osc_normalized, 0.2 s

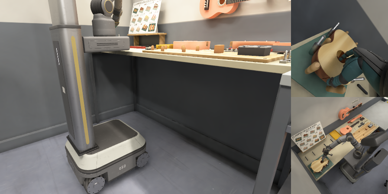R 330 412 888, 0 -6 -100, 0 100 -6, 44, tips 13 1 104, 13 77 106, 6 37 60. Base. Camera -428 -1002 877, 59 74 -32, 78 -62 -1

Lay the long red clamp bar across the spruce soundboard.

[-0.002, 0.000, 0.039, 0.000, 0.000, 0.000, -0.09, 0.000, 0.000, 0.000, 0.000, 0.000, 0.000, 0.000, 0.000, 0.000, 0.000, 0.000, 0.000]
